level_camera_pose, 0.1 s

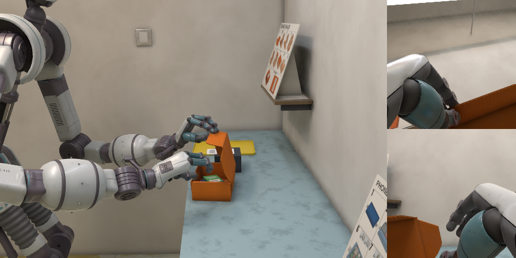R 3 480 1371, 64 43 63, 71 -64 -29, 37, tips 21 29 153, 30 87 154, 5 86 154. L 57 424 1631, 85 10 -51, -9 100 5, 0, tips 22 -49 153, 30 -66 155, 6 -66 153. Base. Camera 1388, -1 24 97, 100 3 0
R501620593564543563571436471037t500500500i500500500m500500500 L514606658585510449491600505000t500500500i500500500m500500500 B500500500

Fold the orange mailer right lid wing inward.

R502620593563543564572438471038t500499500i500501500m500502500 Lt502479492i499517493m500506497
